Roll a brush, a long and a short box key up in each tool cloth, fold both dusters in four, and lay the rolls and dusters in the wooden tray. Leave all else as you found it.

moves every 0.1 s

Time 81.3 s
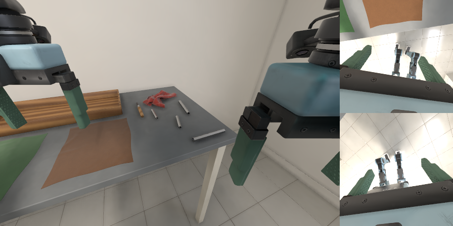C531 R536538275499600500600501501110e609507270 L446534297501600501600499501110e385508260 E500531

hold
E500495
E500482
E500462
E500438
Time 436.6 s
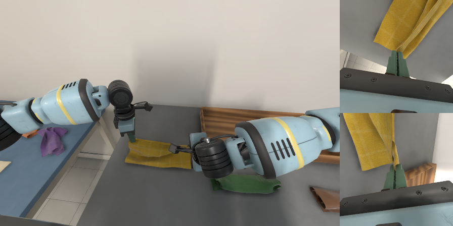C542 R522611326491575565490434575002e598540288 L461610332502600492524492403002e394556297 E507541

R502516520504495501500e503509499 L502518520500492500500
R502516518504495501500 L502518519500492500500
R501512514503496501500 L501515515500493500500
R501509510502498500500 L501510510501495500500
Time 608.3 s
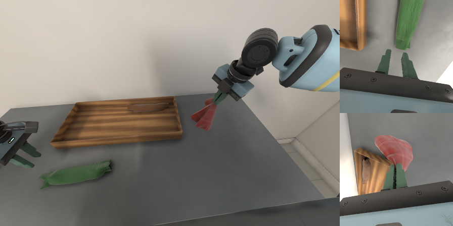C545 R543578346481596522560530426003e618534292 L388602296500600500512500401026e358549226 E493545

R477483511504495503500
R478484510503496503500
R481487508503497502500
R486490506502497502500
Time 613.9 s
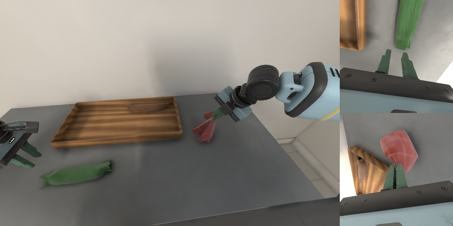C545 R547596341472591530561541432003e628544283 L388602296500600500512500401026e358549226 E493545

R512515486
R512515486e511502486
R512515487500501499500
R512515487499501499500
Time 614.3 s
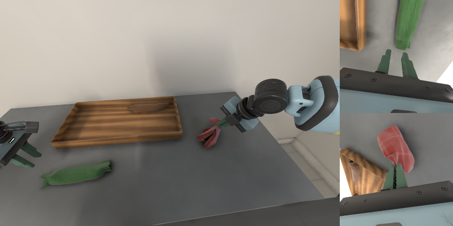C545 R552603335473591531561541432003e632545277 L388602296500600500512500401026e358549226 E493545

R512516486498500499500
R513515486498500498500
R513514486
R513514486499500499500
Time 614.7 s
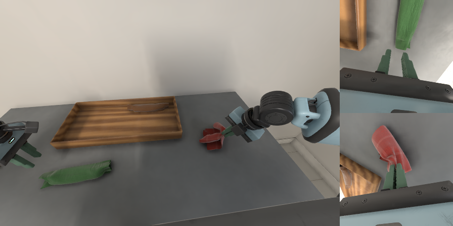C545 R558610329475593528562538431003e636547272 L388602296500600500512500401026e358549226 E493545

R513514486498500498500
R513514485498500498500
R514513485498500498500
R514512484497500498500
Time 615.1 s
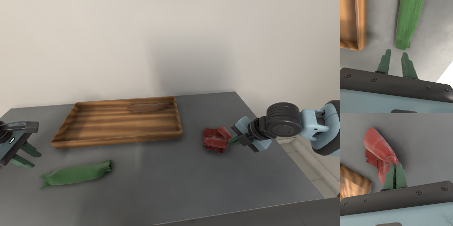C545 R564616322478594526563534430003e639549266 L388602296500600500512500401026e358549226 E493545

R515511483496500497500
R515510483496500496500
R515510484496500497500
R512508487497500497500
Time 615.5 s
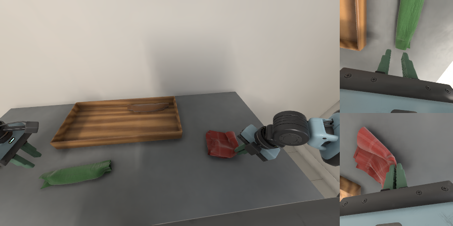C545 R571620315482596520564527428003e642549260 L388602296500600500512500401026e358549226 E493545

R508505490498499498500
R504503495
hold
hold
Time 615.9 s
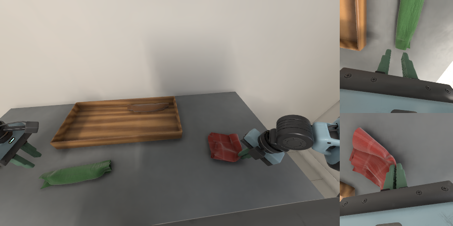C545 R573622312484597518565525428003e643549258 L388602296500600500512500401026e358549226 E493545

hold
hold
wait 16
R497494504
R494488508501500501500
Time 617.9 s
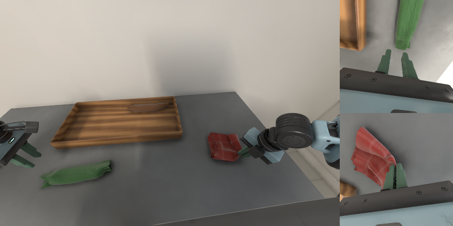C545 R572620313483597519565525428003e642549259 L388602296500600500512500401026e358549226 E493545

R489482512
R487478515502501502500
R485475517502501502500e495491514
R485475517502500502500
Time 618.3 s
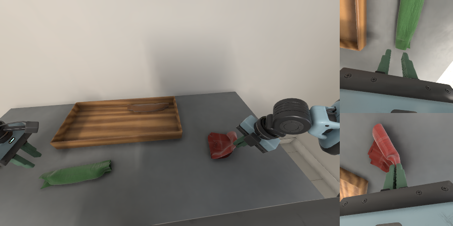C545 R566610320481596522564529428003e640547264 L388602296500600500512500401026e358549226 E493545

R484475517503499502500
R484476517503499502500
R485476517502499502500
R484475517502499502500
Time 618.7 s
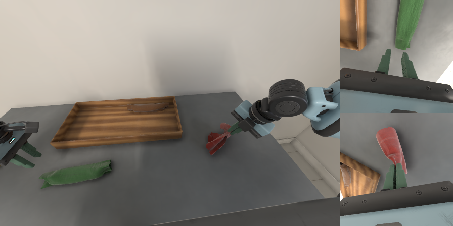C545 R559599327477594525564533430003e637544271 L388602296500600500512500401026e358549226 E493545

R484476517502499502500
R484476517502499502500
R484476517502499502500
R484475517503499502500
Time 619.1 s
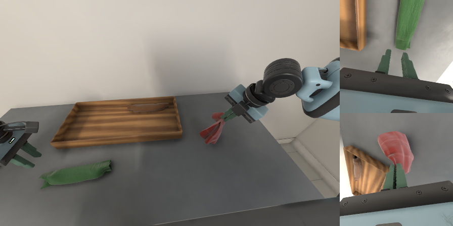C545 R552589335474593527564537432003e632541278 L388602296500600500512500401026e358549226 E493545

R483477516503499502500
R480478516502499502500e486489516
R477482515502499502500
R473485514503498502500
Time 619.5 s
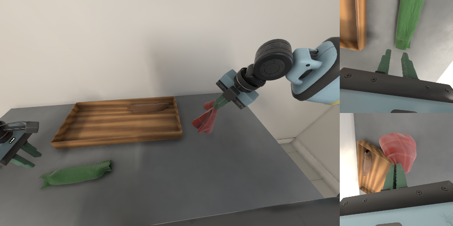C545 R542580342471591530564541435003e625537285 L388602296500600500512500401026e358549226 E493545

R471489513503498502500
R470490513502498503500
R470492512502498503500
R470492511502497502500
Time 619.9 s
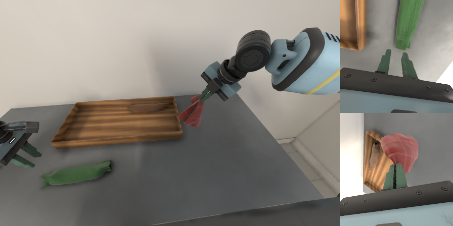C545 R529576347467589531564546438003e616536293 L388602296500600500512500401026e358549226 E493545

R469491511503497502500e479494515
R469491512503498503500e478493514
R470491512502498503500
R470492511502498502500
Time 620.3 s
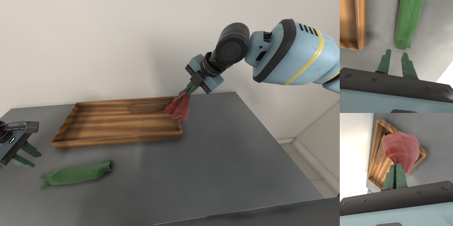C545 R515572352463587533565550442003e606534300 L388602296500600500512500401026e358549226 E493545

R469494511502498502500
R468494512503497503500
R469497513
R470501513502499502500e475500510
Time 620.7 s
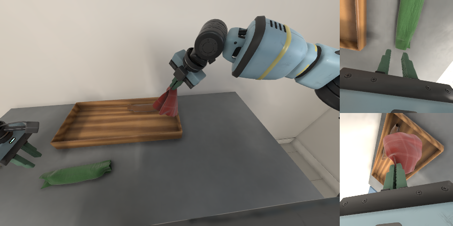C545 R502570357459585534565553446003e595534305 L388602296500600500512500401026e358549226 E493545

R469503513502499502500e474499509
R470504513502498502500
R470504513502498502500
R470506513501499502500
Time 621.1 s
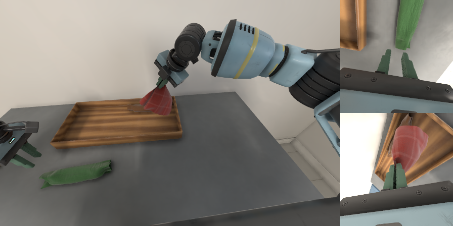C545 R488572363456583535565556448003e583534309 L388602296500600500512500401026e358549226 E493545

R469505513501499502500
R470505513502499502500
R470505513502499502500
R470505513502498502500e467503503
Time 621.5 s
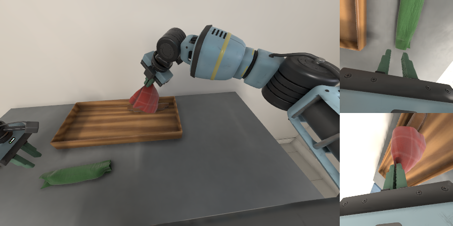C545 R474574369453581536564559451003e569537311 L388602296500600500512500401026e358549226 E493545

R470505513502498502500e467502501
R471505513502499502500
R476504511
R483502508501499501500
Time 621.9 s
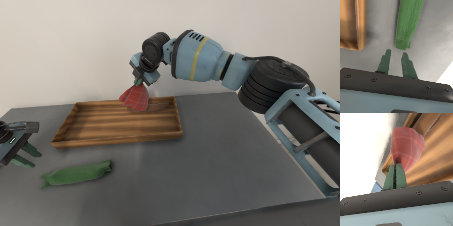C545 R463577374451579536564561453003e555539311 L388602296500600500512500401026e358549226 E493545

R491500504
hold
hold
hold
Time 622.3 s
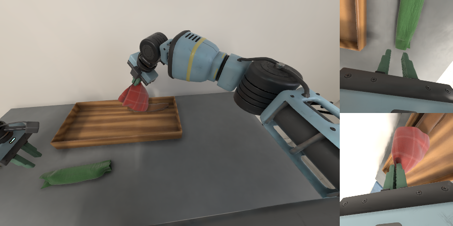C545 R462577374450579536564561454003e552540311 L388602296500600500512500401026e358549226 E493545

hold
hold
hold
hold
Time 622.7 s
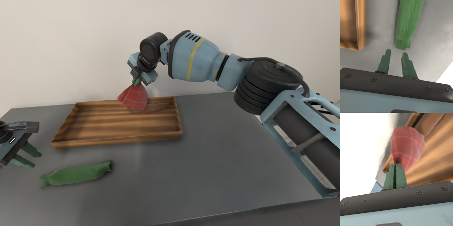C545 R462577374450579536564561454003e552540311 L388602296500600500512500401026e358549226 E493545

hold
hold
hold
hold
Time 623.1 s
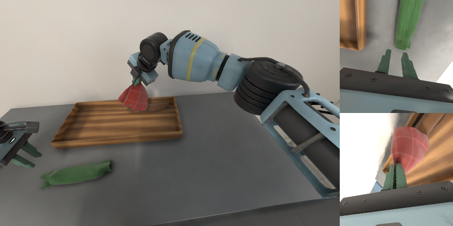C545 R462577374450579536564561454003e552540311 L388602296500600500512500401026e358549226 E493545

hold
hold
hold
hold
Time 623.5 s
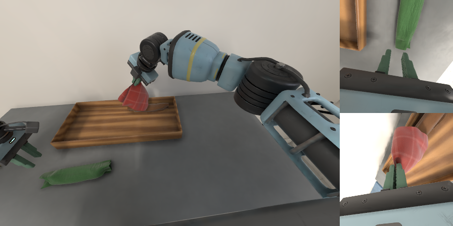C545 R462577374450579536564561453003e552540311 L388602296500600500512500401026e358549226 E493545

hold
hold
hold
hold
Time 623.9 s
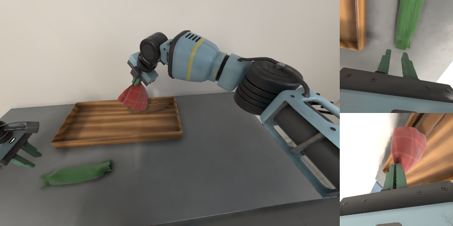C545 R462577374450579536564561453003e552540311 L388602296500600500512500401026e358549226 E493545

hold
hold
hold
hold
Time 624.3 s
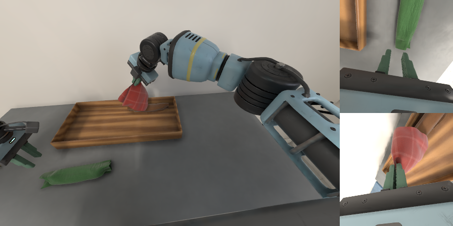C545 R462577374450579536564561453003e552540311 L388602296500600500512500401026e358549226 E493545

hold
hold
hold
hold
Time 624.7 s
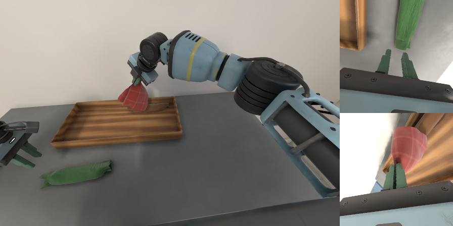C545 R462577374450579536564561453003e552540311 L388602296500600500512500401026e358549226 E493545

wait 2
R502504499
R504509497
R507514495499500499500
R509517495
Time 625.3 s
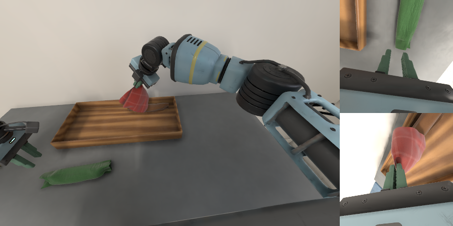C545 R463580373451579536564561453003e555541311 L388602296500600500512500401026e358549226 E493545

R510518494499500499500
R510518493499500499500
R511517492499500498500
R512517492498500498500e513502501
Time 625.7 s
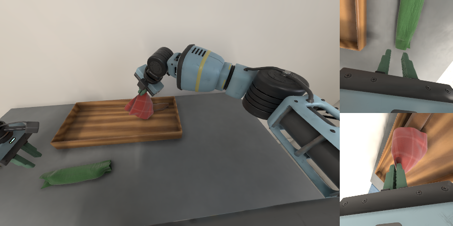C545 R468588370453581535565559452003e560545312 L388602296500600500512500401026e358549226 E493545

R513515492498500498500
R514514492499500498500
R513514491499500498500
R513516491498500498500
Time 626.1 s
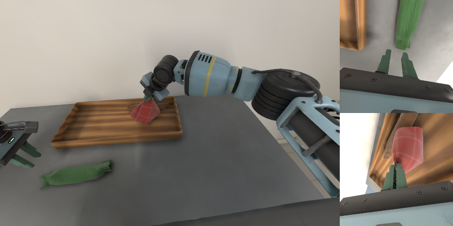C545 R474594366455583533567556451003e566546312 L388602296500600500512500401026e358549225 E493545

R513515492498500498500
R513515492498500498500
R514515491498500498500
R514515491498500497500
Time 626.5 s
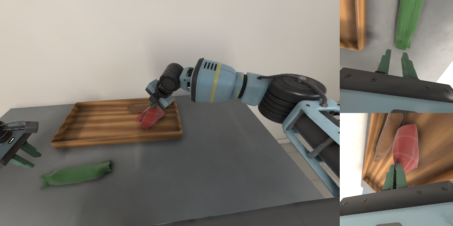C545 R480601362458585531569552449003e572548311 L388602296500600500512500401026e358549225 E493545

R514514491498500497500
R514515490498500496500
R514515490497500496500
R514514491497500496500e509500498
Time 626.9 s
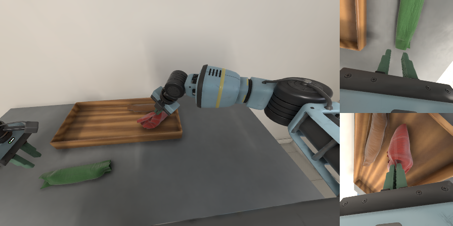C545 R486608358462588528571547447003e576550311 L388602296500600500512500401026e358549226 E493545

R514514491497500496500e508500498
R515514491497500496500e508501498
R515514489497499496500
R515512490497500496500
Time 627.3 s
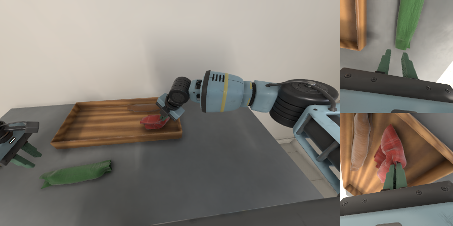C545 R492614354468592524574540446003e580551310 L388602296500600500512500401026e358549226 E493545

R516512490496500495500
R516512489496500495500
R513509491497500496500
R509507494
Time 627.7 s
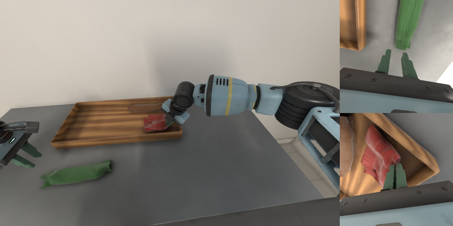C545 R499619350474595519576532444003e583552309 L388602296500600500512500401026e358549226 E493545

R504504497499500499500
hold
hold
hold
hold
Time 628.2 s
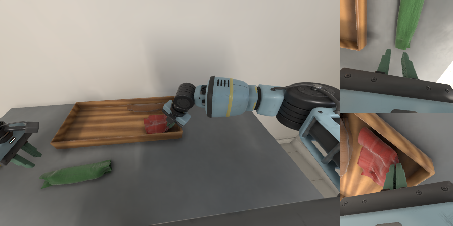C545 R500620349475595518576531444003e584552309 L388602296500600500512500401026e358549226 E493545

R500499500500500500525
hold
R500500500
hold
